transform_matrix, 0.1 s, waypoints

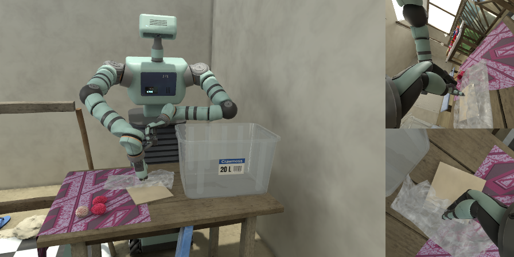R 528 -111 659, -77 24 -59, 60 -2 -80, 0, tips 12 36 106, 13 47 106, 5 37 54. L 384 -76 755, 49 -18 -85, -44 79 -42, 0, tips 12 -38 103, 18 -44 106, 3 -42 105. Camera 1529 -192 1109, -93 26 -24, 26 97 2
right matrix: 0.203 0.602 -0.772 0.528 0.971 -0.020 0.239 -0.111 0.129 -0.798 -0.588 0.659; gripper: 0.000; thumb: 0.012 0.036 0.106; index: 0.013 0.047 0.106; middle: 0.005 0.037 0.054
left matrix: -0.750 -0.439 0.494 0.384 -0.582 0.793 -0.180 -0.076 -0.313 -0.423 -0.850 0.755; gripper: 0.000; thumb: 0.012 -0.038 0.103; index: 0.018 -0.044 0.106; middle: 0.003 -0.042 0.105

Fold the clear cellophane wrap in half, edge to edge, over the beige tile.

right matrix: 0.002 0.597 -0.802 0.493 0.974 0.182 0.138 -0.123 0.229 -0.781 -0.581 0.689; gripper: 0.001; thumb: 0.014 0.049 0.102; index: 0.016 0.032 0.101
left matrix: -0.716 -0.474 0.512 0.381 -0.626 0.761 -0.171 -0.069 -0.308 -0.443 -0.842 0.777; gripper: 0.001; thumb: 0.013 -0.039 0.103; index: 0.018 -0.040 0.105; middle: 0.003 -0.040 0.104
